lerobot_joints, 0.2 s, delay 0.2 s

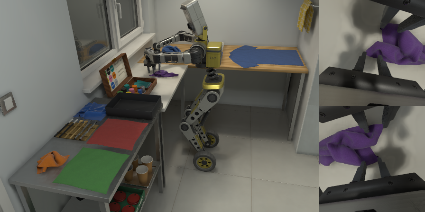R joints 86 46 -96 95 93 -74 -42, 469 -185 43, 0 17 -99, 100 0 0, 34. L joints 83 -4 -92 57 89 -77 -29, 498 -94 43, 0 -16 -99, -100 0 0, 32. Torso joints 357. Base. Camera -233 2149 959, 25 -84 -48, -96 -26 -5
{"right_j1.pos": 85.8, "right_j2.pos": 46.2, "right_j3.pos": -95.9, "right_j4.pos": 95.2, "right_j5.pos": 93.0, "right_j6.pos": -74.2, "right_j7.pos": -41.8, "right_grip.pos": 31, "left_j1.pos": 83.0, "left_j2.pos": -4.2, "left_j3.pos": -91.5, "left_j4.pos": 56.7, "left_j5.pos": 89.2, "left_j6.pos": -77.4, "left_j7.pos": -29.4, "left_grip.pos": 29, "t1.pos": 357.2, "forward.pos": 0.0, "left.pos": 0.0, "turn_left.pos": 0.0}

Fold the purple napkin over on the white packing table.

{"right_j1.pos": 83.3, "right_j2.pos": 45.5, "right_j3.pos": -96.8, "right_j4.pos": 94.6, "right_j5.pos": 90.9, "right_j6.pos": -71.5, "right_j7.pos": -41.5, "right_grip.pos": 31, "left_j1.pos": 81.2, "left_j2.pos": -5.1, "left_j3.pos": -93.7, "left_j4.pos": 54.7, "left_j5.pos": 89.1, "left_j6.pos": -74.9, "left_j7.pos": -30.3, "left_grip.pos": 29, "t1.pos": 357.8, "forward.pos": 0.1, "left.pos": 0.0, "turn_left.pos": 0.0}
